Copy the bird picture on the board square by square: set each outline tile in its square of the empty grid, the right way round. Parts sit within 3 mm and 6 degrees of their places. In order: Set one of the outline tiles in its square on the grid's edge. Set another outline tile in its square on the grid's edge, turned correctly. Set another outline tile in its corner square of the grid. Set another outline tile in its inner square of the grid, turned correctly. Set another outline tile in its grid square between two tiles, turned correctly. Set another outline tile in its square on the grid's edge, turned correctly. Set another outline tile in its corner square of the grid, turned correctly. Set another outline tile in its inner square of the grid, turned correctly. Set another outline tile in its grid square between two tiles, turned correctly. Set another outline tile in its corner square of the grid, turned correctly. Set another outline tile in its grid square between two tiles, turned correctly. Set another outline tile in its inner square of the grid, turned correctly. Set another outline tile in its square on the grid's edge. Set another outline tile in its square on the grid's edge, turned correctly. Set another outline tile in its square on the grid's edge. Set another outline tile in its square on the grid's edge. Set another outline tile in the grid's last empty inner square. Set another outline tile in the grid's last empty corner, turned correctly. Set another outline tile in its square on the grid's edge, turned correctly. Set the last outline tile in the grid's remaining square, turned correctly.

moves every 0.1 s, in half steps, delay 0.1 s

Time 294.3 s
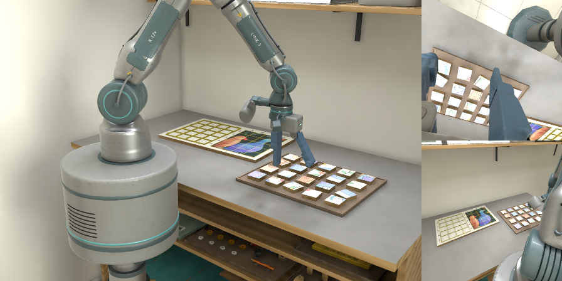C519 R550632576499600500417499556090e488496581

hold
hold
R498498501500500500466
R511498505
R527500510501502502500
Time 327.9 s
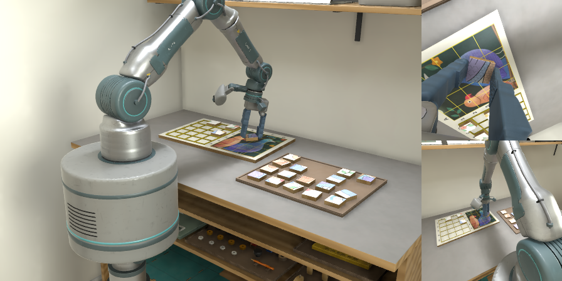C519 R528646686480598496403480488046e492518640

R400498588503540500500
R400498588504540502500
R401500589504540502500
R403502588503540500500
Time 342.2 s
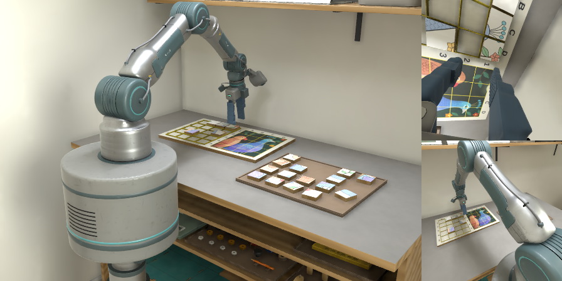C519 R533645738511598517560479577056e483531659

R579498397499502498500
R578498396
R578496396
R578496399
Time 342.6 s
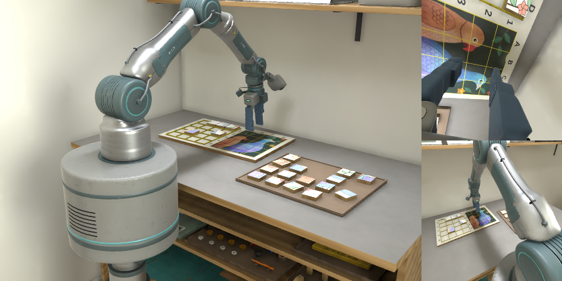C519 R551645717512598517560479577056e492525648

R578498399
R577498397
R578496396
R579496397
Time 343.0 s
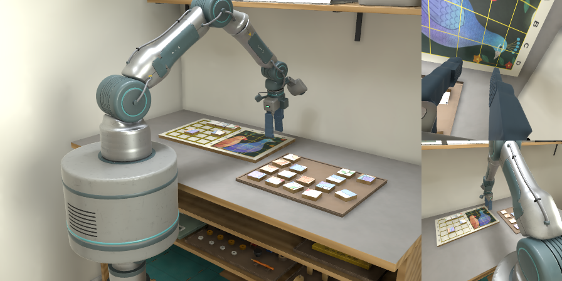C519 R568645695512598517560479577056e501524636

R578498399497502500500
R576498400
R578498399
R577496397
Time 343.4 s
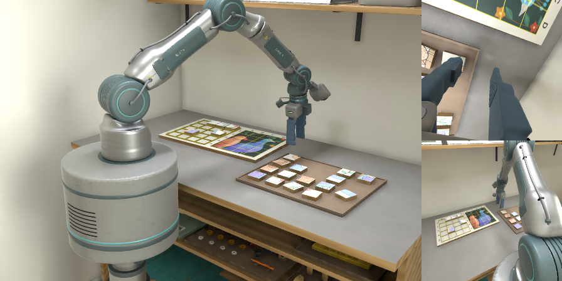C519 R585645673512598516561480577056e510526625

R577496397
R578496399
R576502400
R575508398
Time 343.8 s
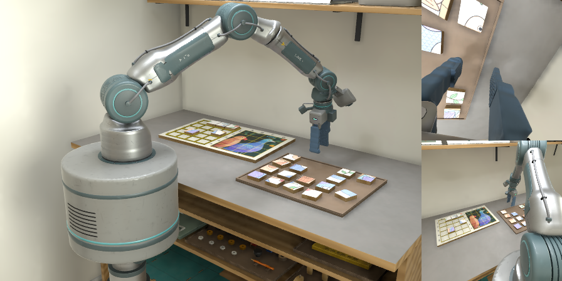C519 R603645651512598516561480577056e519532614

R577514397
R576518400
R571522406
R562520417
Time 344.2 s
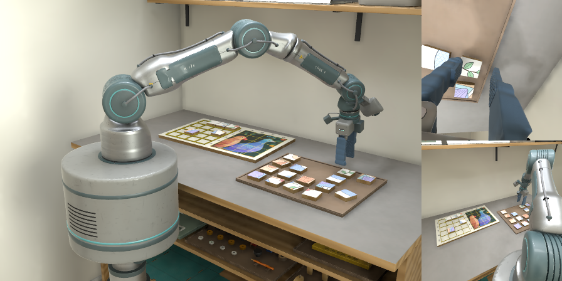C519 R620648630511598516561480577056e528544603

R545516439
R527510462498502497500
R510502483
R501496494
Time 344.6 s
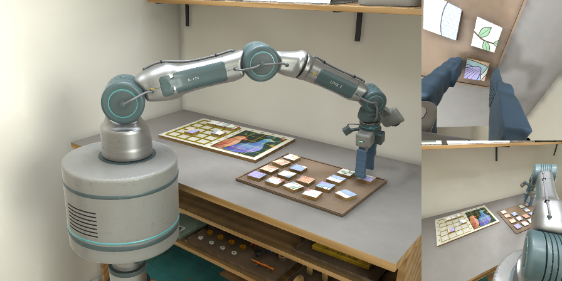C519 R631652616512598516561480577056e534558596

hold
hold
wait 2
R496496501
R494496502
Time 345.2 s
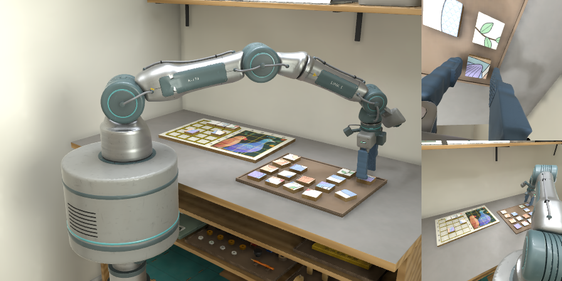C519 R632652616513598515561480576056e534558595

hold
hold
hold
R498508497502500499500
R499518496
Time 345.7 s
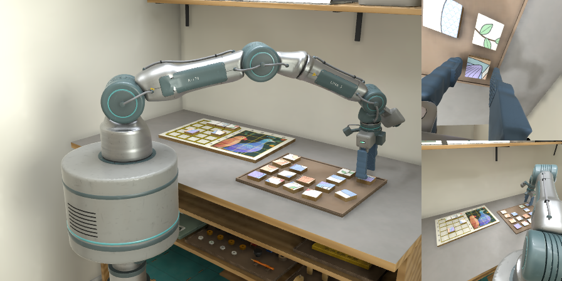C519 R631652616513598515561480576056e534558596

R499520496
R499514498
R496510498
R493506497500500500486
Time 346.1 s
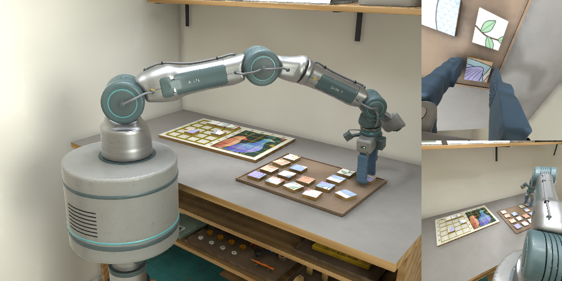C519 R632657615513598516561479576056e534561595

hold
hold
hold
R496494498500500500493
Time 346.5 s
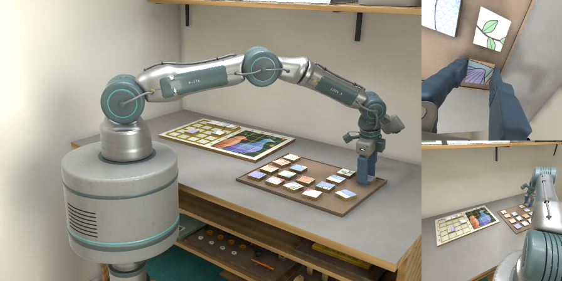C519 R632658615513598516561480576047e534561595

R496482498
R496470501
R483460510500496500500
R463458524500490500500
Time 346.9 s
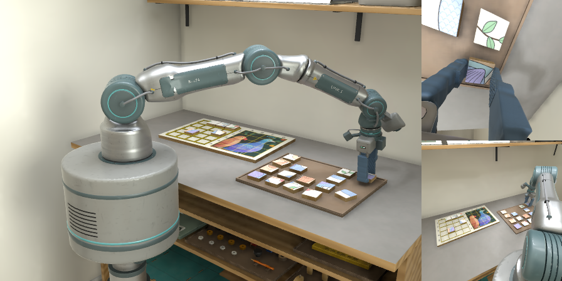C519 R632655615513598516561479576046e534559595

R437460542500484500500
R412468559500478500500
R395478574500472500500
R386484578501468502500
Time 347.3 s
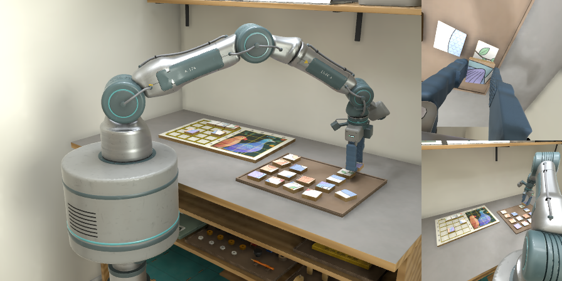C519 R620648624512598517552479583046e528542599

R383492580501468502500
R381496581500468503500
R380498583500468503500
R381496581501468502500
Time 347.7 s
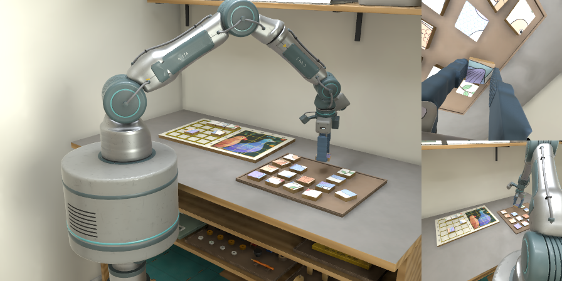C519 R595646640508598519532479593046e517526607

R382496579501468502500
R382498579501468502500
R380498580500466503500
R380498580500466503500
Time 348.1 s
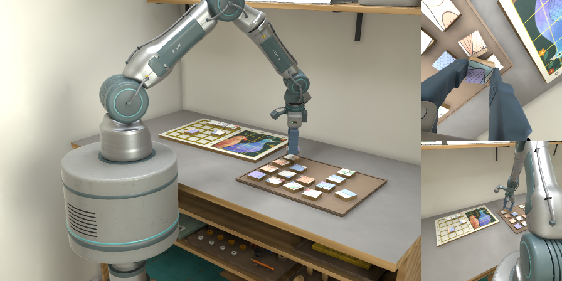C519 R570646657503598521509479597046e506516616

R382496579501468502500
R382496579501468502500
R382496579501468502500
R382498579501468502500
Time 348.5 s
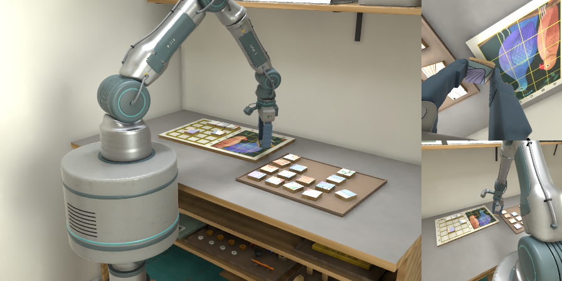C519 R544646674497598520485480597046e495511625

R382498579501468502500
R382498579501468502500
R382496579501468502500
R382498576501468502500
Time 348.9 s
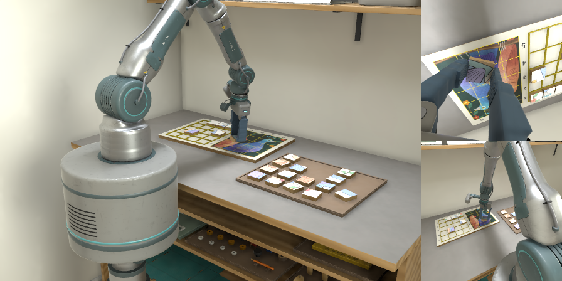C519 R519646690493598519463480591046e484508635

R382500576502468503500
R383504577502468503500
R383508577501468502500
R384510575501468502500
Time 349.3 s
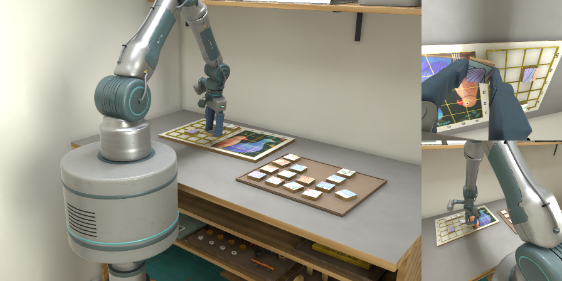C519 R494647706488598517442479579046e472509645

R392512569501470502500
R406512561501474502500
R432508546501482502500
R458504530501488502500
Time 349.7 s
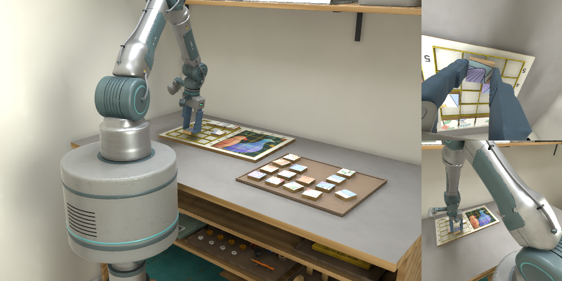C519 R471650720484598513426480564046e461513655

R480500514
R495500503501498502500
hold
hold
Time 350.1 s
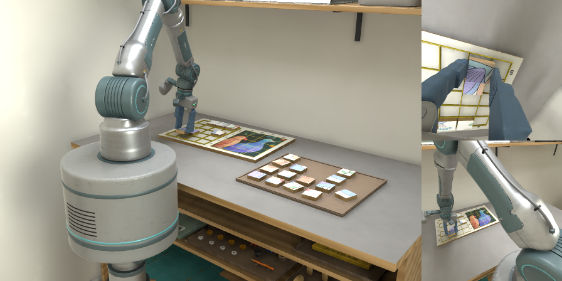C519 R465651725483598512423479560046e458515658

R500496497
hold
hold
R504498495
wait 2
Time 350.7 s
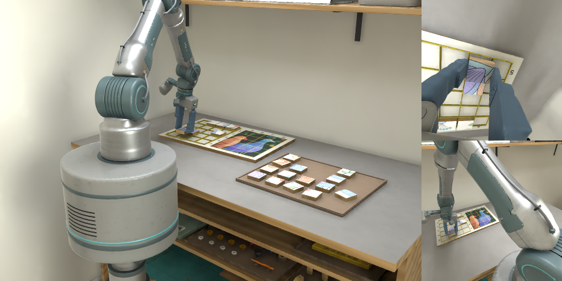C519 R466651724483598512423479560046e458515657

hold
R499504498501500502500
R498512497503500505500
R499516498
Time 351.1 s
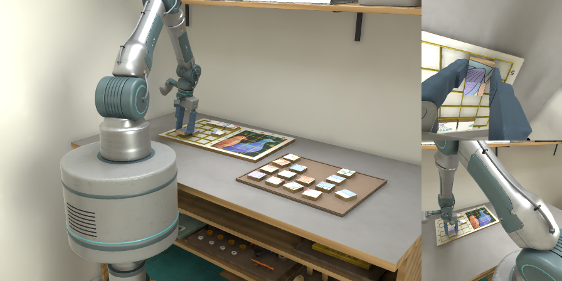C519 R466652724482598513423478560046e459515658

R500514497
R500510497
R500506497500500500510
hold
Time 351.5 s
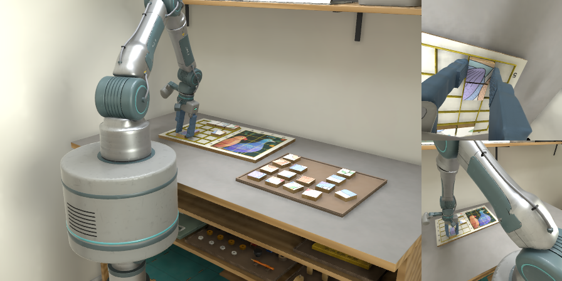C519 R466655724481597514423476560046e460517659

hold
hold
R500496497
R500486497
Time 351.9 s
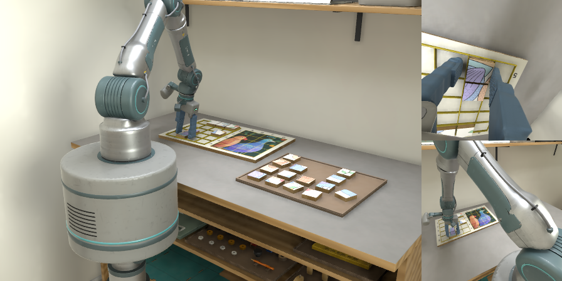C519 R466655724481597514423476560056e460518659

R502472496
R514460488
R530458476
R556462458
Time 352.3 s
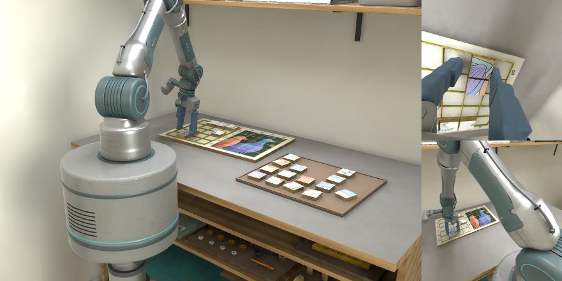C519 R467650723481597514423476560056e460515657

R579470442
R597478429499502498500
R606486425
R608494421
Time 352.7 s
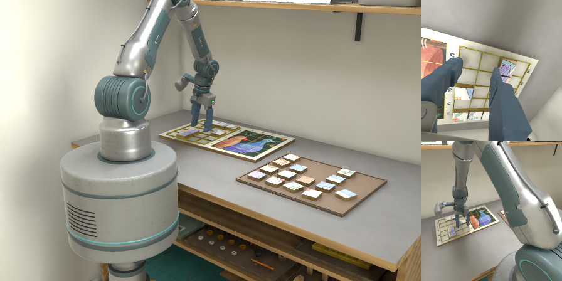C519 R485644711481597514424476560056e467509648

R610498423
R607498422
R607498422
R610498423498502497500
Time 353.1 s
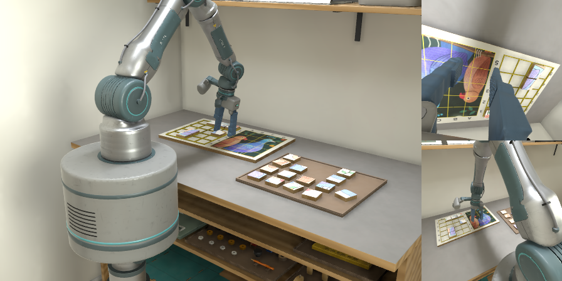C519 R508644695481597514424476560056e479509639

R610498423
R607500422
R607500422
R607498422
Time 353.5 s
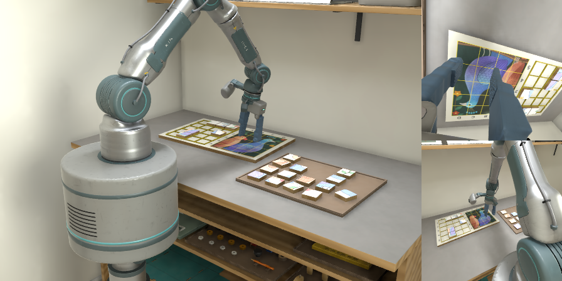C519 R532644679482597514424477561056e491511630

R608498424499502498500
R608498424
R605498423
R605498423498500497500
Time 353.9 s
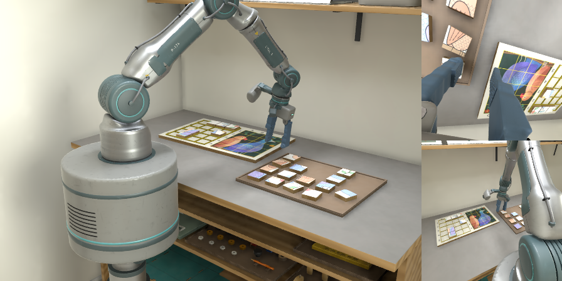C519 R556644662482597514425477562056e503516622

R606500425
R606504425498502497500
R605508423
R605516423
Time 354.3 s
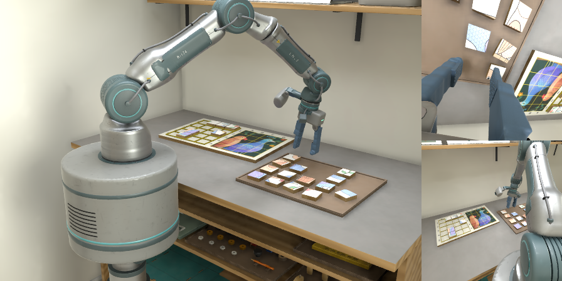C519 R579645646483598514425478562056e515526613

R603522425
R596524432
R585522440
R562518456499502496500
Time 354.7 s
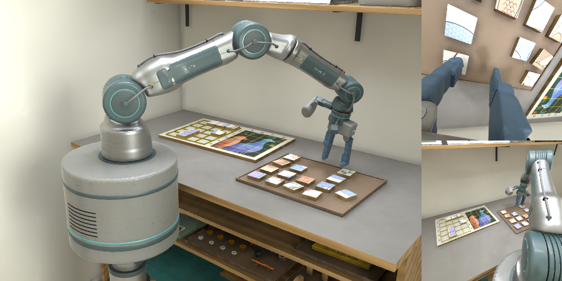C519 R601649631482598514425478562056e527543605

R538512471
R515504487
hold
hold
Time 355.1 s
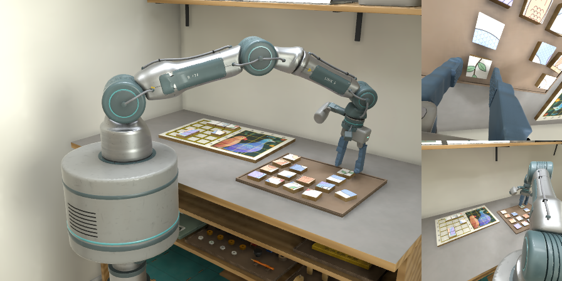C519 R609652626484598514425479563056e532554601

hold
hold
hold
R495496503
hold
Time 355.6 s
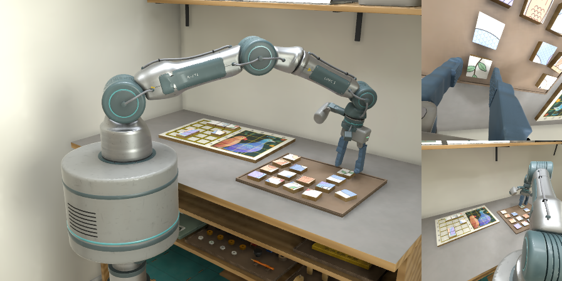C519 R609652626484598513425479563056e532554601

hold
hold
R496508501
R497520502500502500500
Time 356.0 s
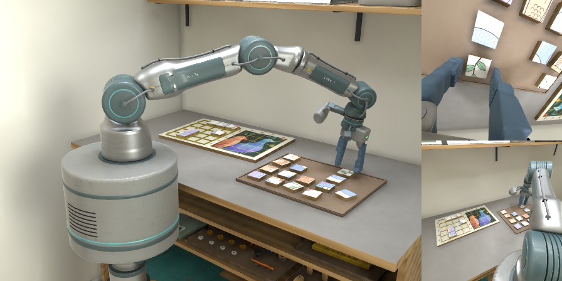C519 R609652626484598513425479563056e532554602

R497522502
R497514500
R499508498500500500500
R500506497500500500486
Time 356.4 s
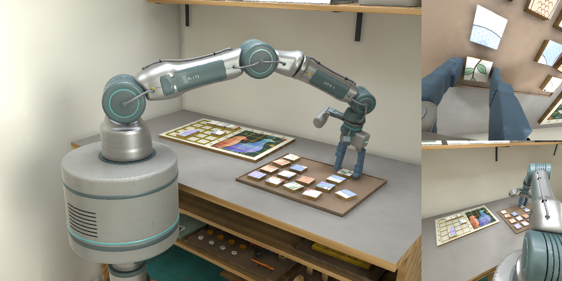C519 R609657627484598513426479564056e532557602

hold
hold
hold
hold
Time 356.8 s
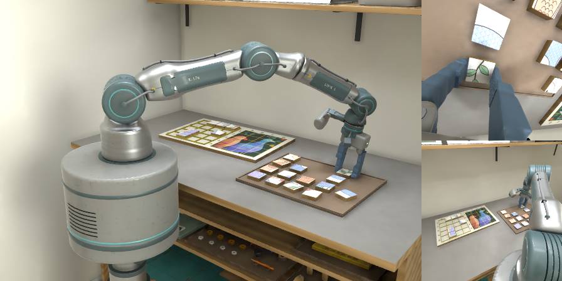C519 R609658626484598513426479564046e533558602

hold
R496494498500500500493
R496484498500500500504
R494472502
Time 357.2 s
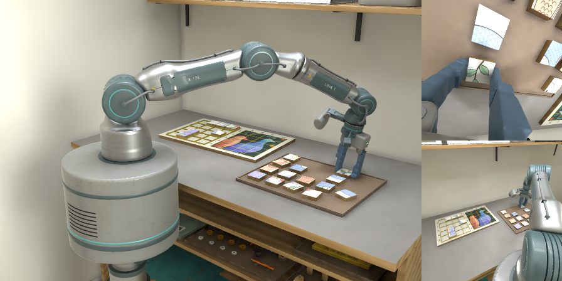C519 R609657626484598513426479564046e533558602

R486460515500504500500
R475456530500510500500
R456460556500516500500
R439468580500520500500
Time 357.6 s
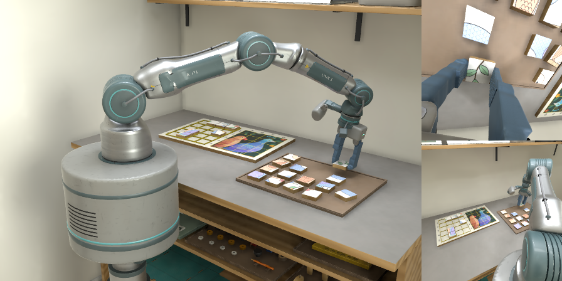C519 R606650631485598514429479568046e530551603

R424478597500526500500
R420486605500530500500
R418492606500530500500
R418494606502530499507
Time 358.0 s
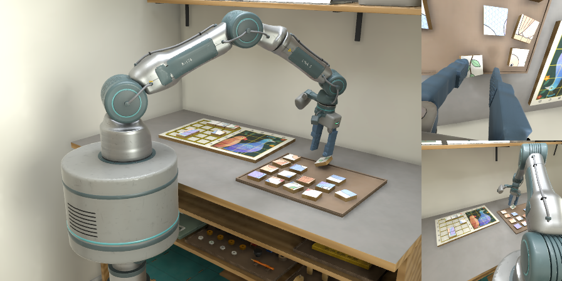C519 R590646652488598516444480581041e522536613

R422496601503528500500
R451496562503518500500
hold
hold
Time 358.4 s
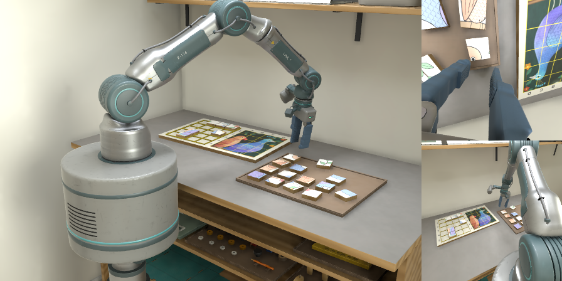C519 R577646669491598518458480589043e513528622

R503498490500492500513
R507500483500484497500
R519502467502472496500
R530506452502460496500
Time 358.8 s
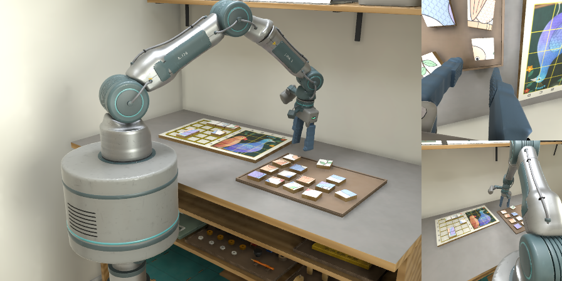C519 R579647666491598518451480585056e514529621

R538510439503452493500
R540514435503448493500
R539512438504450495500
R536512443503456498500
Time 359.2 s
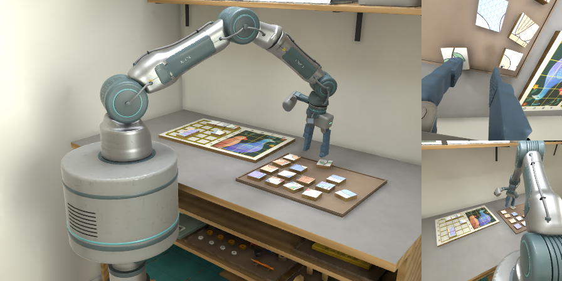C519 R588650653488598517423480561056e519534616

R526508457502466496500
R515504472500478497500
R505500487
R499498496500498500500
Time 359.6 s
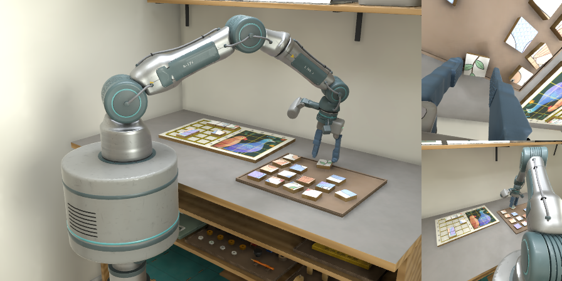C519 R594652645486598516412481542056e524539611

hold
hold
R500508500
R500518500500498500500
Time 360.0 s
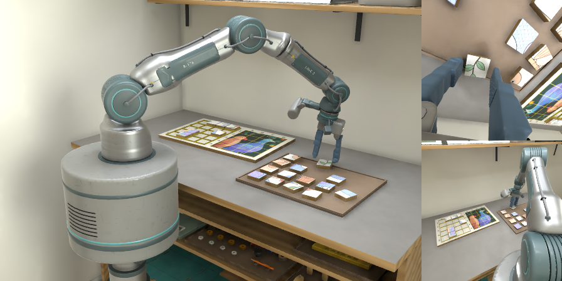C519 R594652645486598516412480542056e524540611

R500522500
R500516500
R500510500
R500504500499500498487
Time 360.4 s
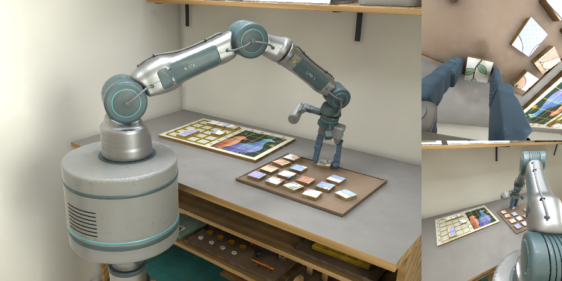C519 R594657645485598516411480541056e526543611

R499500498
R499498498
R499498498500500500493
R497498500
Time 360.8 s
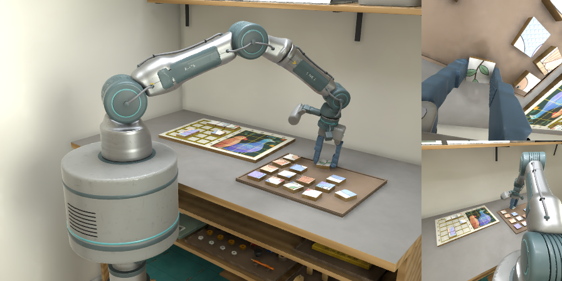C519 R595657645486598515411481542046e526544612

hold
R497496500
R497486500
R496472501
R486460512500506500500
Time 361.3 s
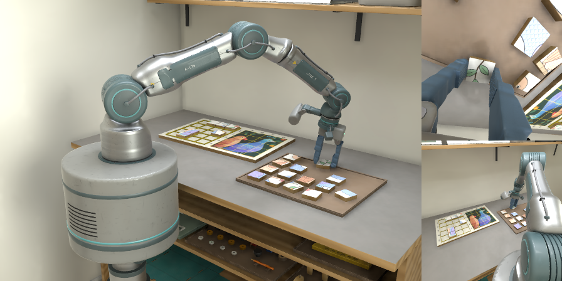C519 R595657645486598515411481541046e526544612

R475456530500512500500
R458460554500520500500
R441468576500526500500
R428478592498532501500
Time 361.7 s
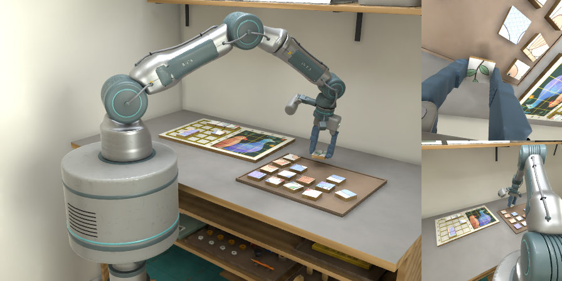C519 R590649651487598516415481549046e521536614

R424484600500536503500
R423492603501538502500
R423496603501540502500
R421496603501540502500
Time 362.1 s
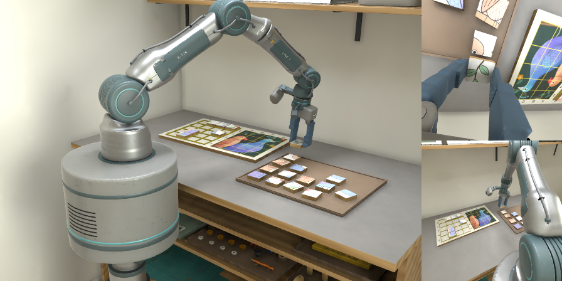C519 R574646672491598518431481570046e511527624

R422496601501538502500
R424496600500538500500
R424498600501538502500
R422498601501538502500
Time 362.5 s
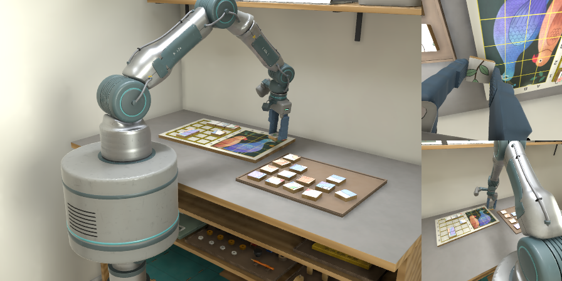C519 R558646694496598519454481587046e501524635

R424496600501538502500
R424496600501538502500
R424498597501538502500
R424498597503540500500
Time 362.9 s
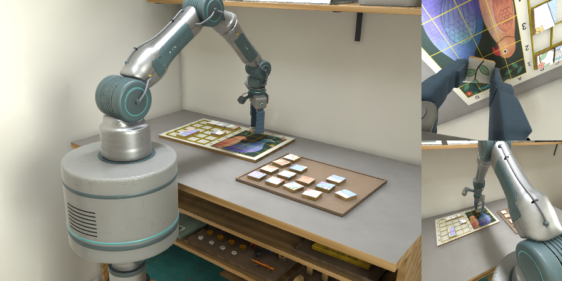C519 R542646716500598519481481596046e491524647

R424496597503540500500
R424496597501538502500
R425498595501538502500
R425500595503538500500
